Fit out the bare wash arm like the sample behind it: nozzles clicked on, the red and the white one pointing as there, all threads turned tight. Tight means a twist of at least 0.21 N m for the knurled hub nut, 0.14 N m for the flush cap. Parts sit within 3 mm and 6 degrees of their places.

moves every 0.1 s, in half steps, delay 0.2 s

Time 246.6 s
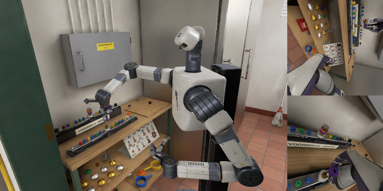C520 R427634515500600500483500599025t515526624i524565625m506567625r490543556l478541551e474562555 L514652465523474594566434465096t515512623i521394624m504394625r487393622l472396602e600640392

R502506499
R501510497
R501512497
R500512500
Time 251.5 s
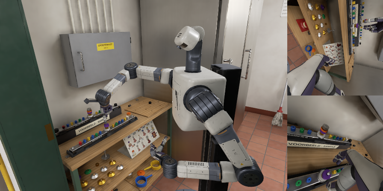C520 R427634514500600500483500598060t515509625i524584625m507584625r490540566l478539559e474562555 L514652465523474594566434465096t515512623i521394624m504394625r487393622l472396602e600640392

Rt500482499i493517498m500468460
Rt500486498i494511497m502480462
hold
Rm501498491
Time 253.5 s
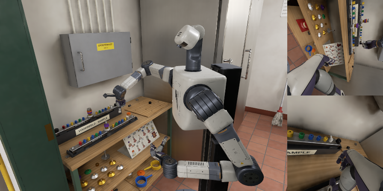C520 R447644563500600500484500599028t516517608i516576608m507544573r490540565l479539559e512566589 L514652465523475594566434466096t515512623i521394624m504394625r487393622l472396602e600639392

R542536598t500497499l500500503
R539540592l500500502
R529542568r500500501l500500501
R517544541
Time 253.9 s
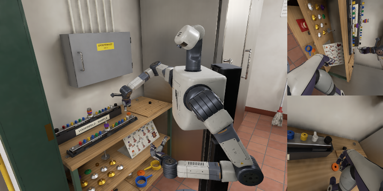C520 R456651584500600500484500599027t516517607i516577608m507544574r490540565l479539559e528569595 L514652465523475594566434466096t515512623i521394624m504394625r487393622l472396602e600639392

R508536519
R501522506
R500508500
hold
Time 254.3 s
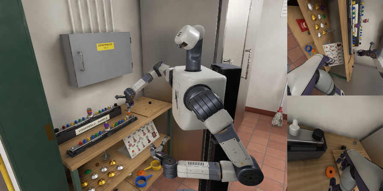C520 R459659592500600500484500599028t516517607i516577608m507544574r490540566l479539560e529570595 L514652465523474594566434466096t515512623i521394624m504394625r487393622l472396602e600639392

hold
hold
R500518500
R502534499
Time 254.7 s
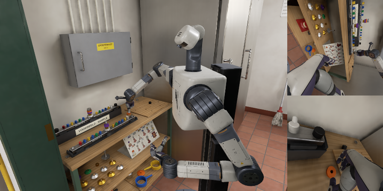C520 R459660592500600500484500599028t516517607i516577608m507544574r490540566l479539560e529570595 L514652465523474594566434465096t515512623i521394624m504394625r487393622l472396602e600639392

R501534497
R499522498
R500512500
hold
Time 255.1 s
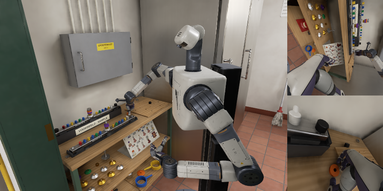C520 R459666591500600500484500599028t516517607i516577608m507544574r490540566l479539560e526571594 L514652465523474594566434466096t515512623i521394624m504394625r487393622l472396602e600639392

hold
hold
Rt501505500i500495500
hold
hold
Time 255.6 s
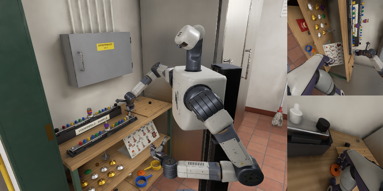C520 R459666591500600501484499599028t516517607i516577607m507544574r490540566l479539560e526571594 L514652465523474594566434465096t515512623i521394624m504394625r487393622l472396602e600639392

Rt500503500i500495500
Ri500495500
Ri500495500
Rt500498499i500499499
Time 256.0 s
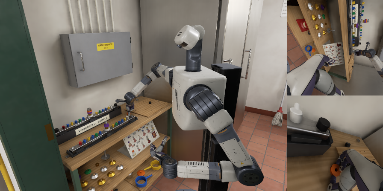C520 R459666591500600501484499599020t517522607i517571608m507544574r490540566l479539560e526571594 L514652465523474594566434465096t515512623i521394624m504394625r487393622l472396602e600639392

Rt500500499i500499499m500500497r500500498l500500498
Rt500501499r500500497l501500497
Rt500504500i500497500m500500497
Rm500500497r500500497l501500497
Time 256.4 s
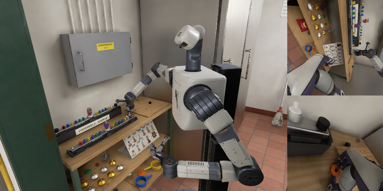C520 R459667591500600500484500599020t516521606i517570607m507544572r490540564l479539558e526571594 L514652465523474594566434465096t515512623i521394624m504394625r487393622l472396602e600639392

Rm500500497r500500497
Rt501503499i501496499m500500497l500501498
Rt501503499m500500497r500501498
Rl500501499
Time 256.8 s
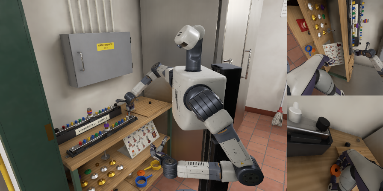C520 R459666591500600500484500599019t517523607i517569608m507544569r491540561l479539555e526571594 L514652465523474594566434465096t515512623i521394624m504394625r487393622l472396602e600639392

Rl500501499
R500490500r499501499
R499476498
R494460489
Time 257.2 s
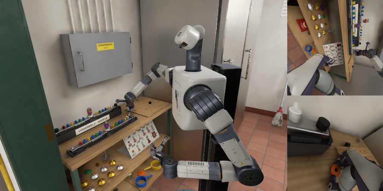C520 R459666591500600500484500599018t517523607i517569608m507544567r490541560l479541554e526571594 L514652465523474594566434465096t515512623i521394624m504394625r487393622l472396602e600639392

R488452472
R475452443
R464456415
R457462401
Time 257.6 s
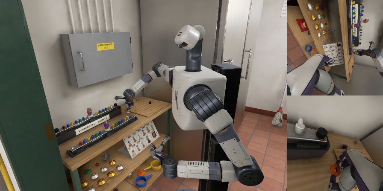C520 R457657586500600500485500599018t517523607i517569608m507544567r490541559l479541554e526570594 L514652465523475594566434465096t515512623i521394624m504394625r487393622l472396602e600639392

R457464396
R458466398
R458466398e413488460
R458468398500498500500e416484451
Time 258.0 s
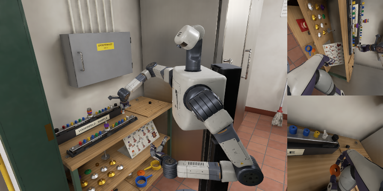C520 R448649565500600500484500599018t517523607i517569608m507544567r490541559l479541554e511569588 L514652465523474594566434465096t515512623i521394624m504394625r487393622l472396602e600639392

R455468397
R455472397
R456476394
R458480393
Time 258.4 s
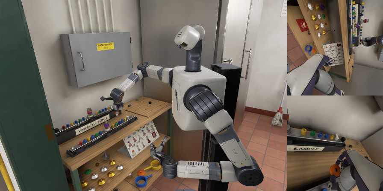C520 R439643543500600501484499599018t517523607i517569608m507544567r490541559l479541554e494567577 L514652465523474594566434465096t515512623i521394624m504394625r487393622l472396602e600639392

R457484396
R461488408499498498500
R470492425
R479496448
